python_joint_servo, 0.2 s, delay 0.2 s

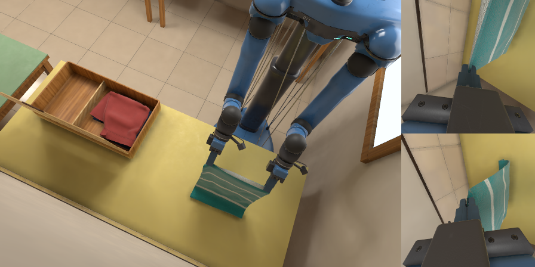R joints -3 26 118 -4 -103 93, 636 -196 402, 65 -2 -76, -76 2 -65, 5. L joints -20 30 111 -12 -101 -78, 644 59 404, 65 -2 -76, -76 2 -65, 3. Torso joints 802. Base. Camera 958 -205 1403, -39 -7 -92, -38 92 9
right.servo_j([-0.060, 0.458, 2.055, -0.062, -1.801, 1.618])
right.gripper.move(0.005)
left.servo_j([-0.348, 0.526, 1.931, -0.208, -1.764, -1.366])
left.gripper.move(0.003)
torso.move(0.802)
base.move(0.000, 0.000, 0.000)

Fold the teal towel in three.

right.servo_j([-0.065, 0.310, 2.160, -0.058, -1.791, 1.621])
right.gripper.move(0.000)
left.servo_j([-0.378, 0.381, 2.037, -0.224, -1.758, -1.341])
left.gripper.move(0.000)
